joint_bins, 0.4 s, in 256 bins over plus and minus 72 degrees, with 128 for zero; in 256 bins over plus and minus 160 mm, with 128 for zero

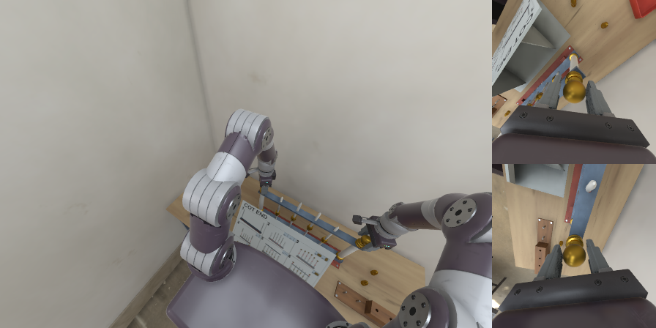R joints 6 24 32 96 0 28 60, 431 -230 277, -1 0 -100, 91 41 -1, 47. L joints 5 21 37 94 1 28 -60, 434 220 277, 1 0 -100, 82 57 1, 47. Torso joints 856. Base. Camera 8 42 969, 55 36 -76, 55 -84 0

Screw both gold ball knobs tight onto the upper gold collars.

128 128 128 128 129 128 43 127 128 128 128 128 128 128 214 128 128 128 128 128
